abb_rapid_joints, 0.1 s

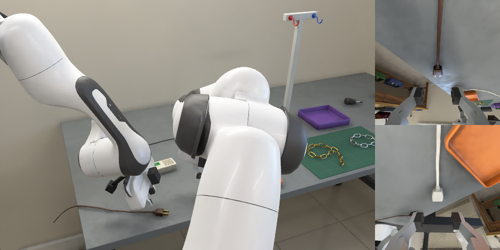R joints 16 47 16 81 -5 70 -155, 638 -31 72, -30 -4 -95, 12 -99 0, 43. L joints 22 16 19 142 55 3 -75, 473 63 69, 18 -33 -93, 87 49 0, 43. Camera -153 -465 753, 74 47 -48, 54 -84 1
T_ROB_R: MoveAbsJ [16.1,46.6,15.8,81.1,-5.2,70.4,-155.5], vmax, fine, tool0;
T_ROB_R: g_MoveTo 43.0;
T_ROB_L: MoveAbsJ [22.4,16.2,18.7,142.2,54.5,3.2,-75.4], vmax, fine, tool0;
T_ROB_L: g_MoveTo 43.0;

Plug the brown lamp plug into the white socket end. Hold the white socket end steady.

T_ROB_R: MoveAbsJ [16.0,47.4,15.8,83.8,-5.6,66.8,-155.2], vmax, fine, tool0;
T_ROB_L: MoveAbsJ [20.3,21.8,21.6,139.1,56.9,0.2,-78.9], vmax, fine, tool0;
